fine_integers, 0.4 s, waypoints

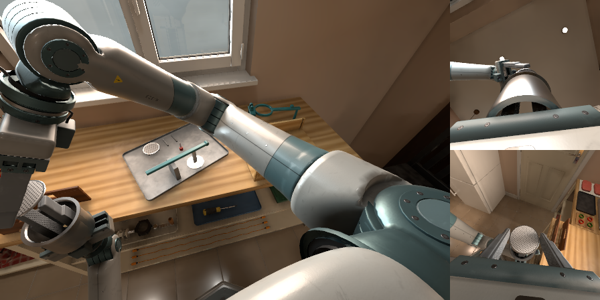R 420 190 411, -2 66 -75, 100 2 -2, 78. L 420 185 363, 0 0 100, 0 100 0, 22. Base. Camera 124 -38 676, 59 -34 -73, -49 -87 0
41955,18957,41071,-17826,-17989,-6613,7845,42041,18469,36273,-22,-19,5,2154,0,0,0

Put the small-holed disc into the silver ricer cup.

41983,18790,41035,-17957,-17954,-6659,6864,42032,18471,36313,-4,-20,4,2154,-2,-3,2
